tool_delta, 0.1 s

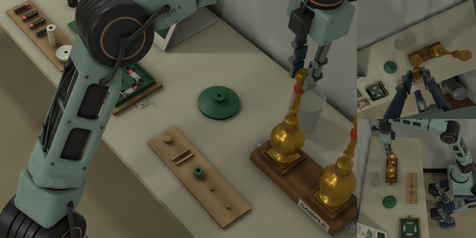R 230 782 716, 0 100 0, 52 0 -85, 28. Base. Camera 1087, 0 79 61, 100 0 0

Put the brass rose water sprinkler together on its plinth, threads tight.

R500500500500500500540 B500500500
